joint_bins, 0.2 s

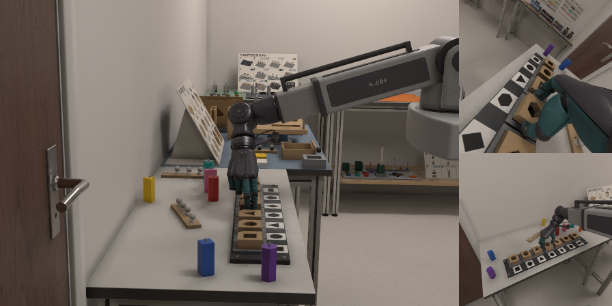R joints 1 73 82 38 -80 -99, 557 101 46, -7 0 -100, 0 100 0, 49, tips 15 14 122, 24 78 123, 6 78 123, -8 28 64, -17 31 57. Torso joints 693. Base. Camera 569 1588 504, 3 -98 -22, -100 -3 2

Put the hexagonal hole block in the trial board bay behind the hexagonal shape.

128 127 129 129 129 127 93 128 128 128 128 128 128 128 128 128 128 128 128 128 128 128 128 128 128 128
